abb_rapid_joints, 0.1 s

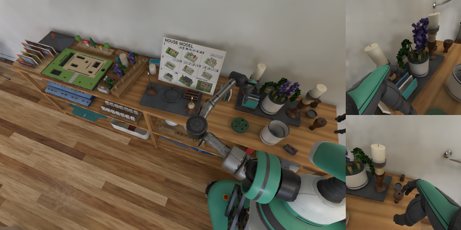R joints 124 75 -96 131 75 -66 79, 491 -172 990, 7 37 -93, 98 -18 0, 62, tips 15 8 125, 24 85 125, 6 85 125, -10 40 66, -22 39 60. L joints 104 73 -82 98 111 -61 3, 551 262 963, -15 -33 -93, -91 42 -1, 96, tips 15 12 123, 24 -106 124, 6 -106 125, -10 -41 66, -21 -39 60. Torso joints 172. Base. Camera -168 455 1815, 45 19 -87, 35 -93 -2
T_ROB_R: MoveAbsJ [123.8,74.7,-96.3,131.1,74.8,-65.6,79.3], vmax, fine, tool0;
T_ROB_R: g_MoveTo 62.1;
T_ROB_R: Set_thumb [14.7,7.7,124.7];
T_ROB_R: Set_index [24.0,84.7,125.4];
T_ROB_R: Set_middle [6.1,85.0,125.3];
T_ROB_R: Set_ring [-10.1,40.4,65.9];
T_ROB_R: Set_little [-21.6,39.3,59.7];
T_ROB_L: MoveAbsJ [103.6,73.2,-82.2,98.1,110.6,-60.8,3.4], vmax, fine, tool0;
T_ROB_L: g_MoveTo 96.0;
T_ROB_L: Set_thumb [15.1,12.1,123.0];
T_ROB_L: Set_index [23.7,-106.1,123.8];
T_ROB_L: Set_middle [6.1,-106.3,125.3];
T_ROB_L: Set_ring [-10.0,-40.5,66.1];
T_ROB_L: Set_little [-21.1,-39.0,59.6];
Set_torso [172.4];
Set_base [0.0,0.0,0.0];

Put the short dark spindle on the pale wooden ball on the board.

T_ROB_R: MoveAbsJ [123.6,74.3,-96.4,130.7,74.3,-65.6,79.9], vmax, fine, tool0;
T_ROB_R: g_MoveTo 61.9;
T_ROB_R: Set_thumb [14.8,7.8,124.7];
T_ROB_R: Set_index [24.0,84.7,125.3];
T_ROB_R: Set_middle [6.0,84.7,125.3];
T_ROB_R: Set_ring [-10.1,40.4,65.7];
T_ROB_R: Set_little [-21.4,39.0,59.7];
T_ROB_L: Set_thumb [14.8,11.7,123.2];
T_ROB_L: Set_index [23.7,-106.2,123.7];
T_ROB_L: Set_middle [6.0,-106.3,125.2];
T_ROB_L: Set_ring [-10.0,-40.5,65.6];
T_ROB_L: Set_little [-21.2,-39.1,59.5];
